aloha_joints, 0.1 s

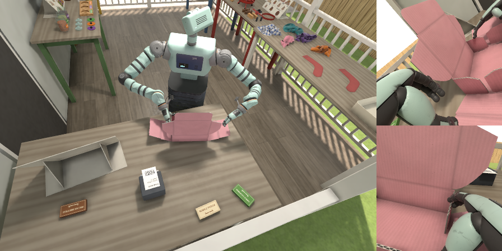R joints 53 51 -56 116 46 -53 106, 498 -37 862, -1 64 -76, 100 5 4, 81, tips 13 -31 89, 18 110 89, 3 111 91. L joints 19 62 2 111 107 -71 5, 492 297 924, 12 -28 -95, -76 59 -27, 36, tips 13 -15 104, 18 -64 106, 4 -64 105. Torso joints 205. Base. Camera 1263 75 1839, -61 -2 -79, -12 99 7
[0.339, 1.076, 0.037, 1.929, 1.863, -1.238, 0.096, 0.45, 0.013, -0.015, 0.104, 0.018, -0.064, 0.106, 0.004, -0.064, 0.105, 0.919, 0.897, -0.981, 2.032, 0.806, -0.925, 1.850, 1.00, 0.013, -0.031, 0.089, 0.018, 0.110, 0.089, 0.003, 0.111, 0.091, 0.205, 0.000, 0.000, 0.000]

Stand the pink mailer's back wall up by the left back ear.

[0.276, 1.100, 0.082, 1.924, 1.863, -1.199, 0.198, 0.45, 0.013, -0.015, 0.104, 0.018, -0.064, 0.106, 0.004, -0.063, 0.105, 0.918, 0.894, -0.983, 2.029, 0.808, -0.925, 1.850, 1.00, 0.012, -0.030, 0.089, 0.015, 0.108, 0.091, 0.004, 0.111, 0.091, 0.205, 0.000, 0.000, 0.000]
